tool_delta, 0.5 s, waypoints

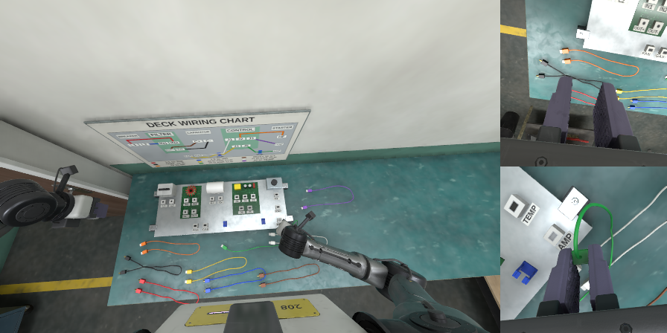R 162 738 9, 17 96 23, 80 0 -60, 13. L -458 514 56, 0 100 0, 100 0 7, 24. Base. Head -4 69. Camera 852, 0 93 36, 100 0 0

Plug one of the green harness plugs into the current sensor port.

R490477527527527437488 L500500500 B500501500
